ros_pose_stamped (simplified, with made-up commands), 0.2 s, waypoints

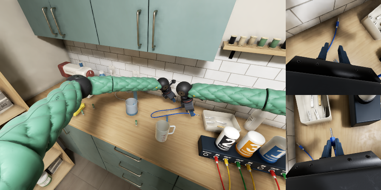R 749 -259 156, -3 -43 -90, -100 8 -1, 13. L 916 -150 129, 28 -47 -84, -85 -52 0, 32. Base. Head 6 38. Camera 155 6 755, 78 8 -62, 10 -99 0
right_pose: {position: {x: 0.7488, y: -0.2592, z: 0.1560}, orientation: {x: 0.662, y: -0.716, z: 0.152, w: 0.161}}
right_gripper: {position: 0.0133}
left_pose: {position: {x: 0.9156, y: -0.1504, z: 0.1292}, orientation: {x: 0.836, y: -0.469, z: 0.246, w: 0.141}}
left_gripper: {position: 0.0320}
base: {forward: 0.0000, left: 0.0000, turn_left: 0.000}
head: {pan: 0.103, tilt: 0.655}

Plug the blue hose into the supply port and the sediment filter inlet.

right_pose: {position: {x: 0.7487, y: -0.2591, z: 0.1560}, orientation: {x: 0.662, y: -0.716, z: 0.152, w: 0.161}}
right_gripper: {position: 0.0002}
left_pose: {position: {x: 0.9372, y: -0.1879, z: 0.1028}, orientation: {x: 0.836, y: -0.468, z: 0.249, w: 0.139}}
head: {pan: 0.101, tilt: 0.655}
